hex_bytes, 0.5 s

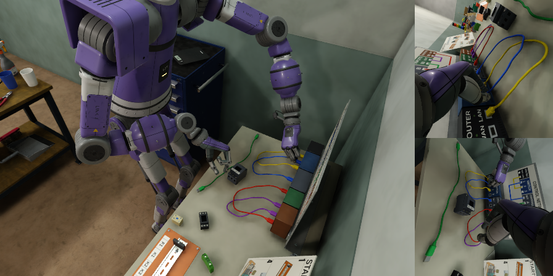R 65 739 585, 17 82 -55, 96 0 28, 6, tips 15 32 124, 15 63 125, 7 43 74, -10 40 66. L 376 792 692, 47 82 -32, 53 3 85, 0, tips 17 -37 124, 17 -54 125, 6 -43 69, -10 -41 61. Base. Camera 1526, 2 70 71, 100 -2 0

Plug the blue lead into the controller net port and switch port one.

800800800800800800EFB8008008008008008008008008008008008008017FD80A800800800FFC7FA81E8107FA7E480D8017F27C78007F27D9800800800
